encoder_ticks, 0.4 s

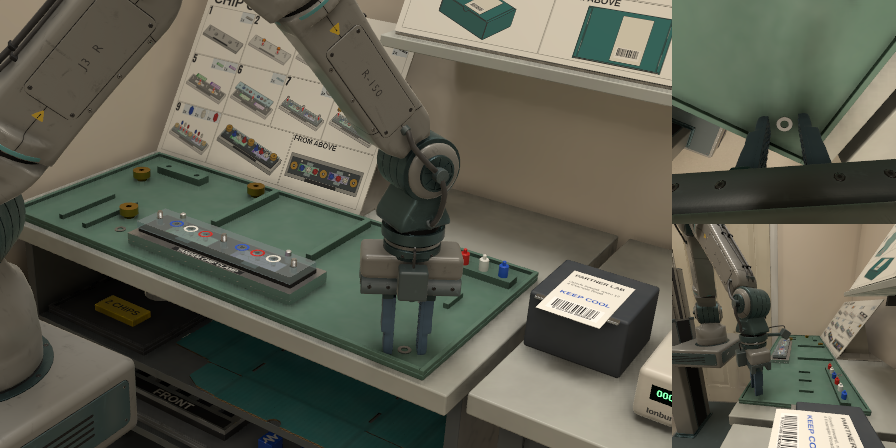R joints 59 33 18 112 -16 37 -63, 398 -330 20, 0 0 -100, 54 -84 1, 28. Torso joints 452. Camera -498 -769 620, 78 47 -42, 53 -85 4
2715,2428,2253,3318,1862,2470,1334,28,452

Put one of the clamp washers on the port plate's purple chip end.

2715,2429,2252,3318,1861,2469,1335,12,451
